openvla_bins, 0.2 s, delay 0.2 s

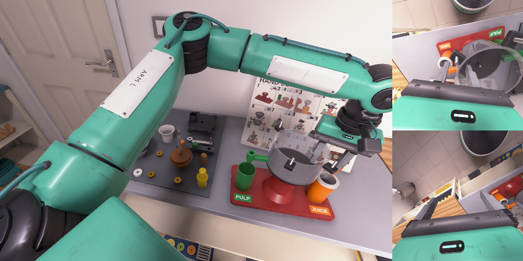R 494 183 68, 0 77 64, -81 -38 45, 110. L 335 82 458, 1 76 65, -82 -36 44, 42. Base. Head 36 40. Camera 566, 0 -77 -64

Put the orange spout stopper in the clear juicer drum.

128 128 128 128 128 128 255 110 99 118 128 128 128 97 128 128 128 128 128
